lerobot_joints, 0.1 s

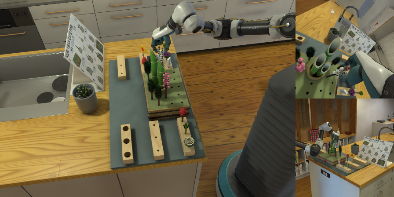R joints 26 61 108 39 -101 46, 451 -528 274, 0 0 -100, 77 -64 0, 15, tips 15 26 124, 15 67 125, 7 45 63, -10 43 56, -22 41 51. Torso joints 448. Base. Camera 994 332 1054, -31 -60 -74, -85 52 -6
{"j1.pos": 26.1, "j2.pos": 60.9, "j3.pos": 108.3, "j4.pos": 38.9, "j5.pos": -100.6, "j6.pos": 46.4, "grip.pos": 15, "thumb_x.pos": 15.3, "thumb_y.pos": 26.3, "thumb_z.pos": 124.1, "index_x.pos": 15.5, "index_y.pos": 67.1, "index_z.pos": 124.9, "middle_x.pos": 6.6, "middle_y.pos": 44.5, "middle_z.pos": 62.8, "ring_x.pos": -10.0, "ring_y.pos": 42.9, "ring_z.pos": 56.0, "little_x.pos": -21.7, "little_y.pos": 41.5, "little_z.pos": 51.3, "t1.pos": 448.2, "forward.pos": 0.0, "left.pos": 0.0, "turn_left.pos": 0.0}

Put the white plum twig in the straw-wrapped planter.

{"j1.pos": 25.0, "j2.pos": 61.4, "j3.pos": 108.6, "j4.pos": 39.2, "j5.pos": -99.8, "j6.pos": 47.2, "grip.pos": 0, "thumb_x.pos": 16.2, "thumb_y.pos": 40.0, "thumb_z.pos": 120.2, "index_x.pos": 17.2, "index_y.pos": 53.8, "index_z.pos": 121.2, "middle_x.pos": 6.6, "middle_y.pos": 44.5, "middle_z.pos": 62.7, "ring_x.pos": -10.1, "ring_y.pos": 43.2, "ring_z.pos": 55.7, "little_x.pos": -21.0, "little_y.pos": 40.7, "little_z.pos": 52.0, "t1.pos": 448.2, "forward.pos": 0.0, "left.pos": 0.1, "turn_left.pos": 0.0}
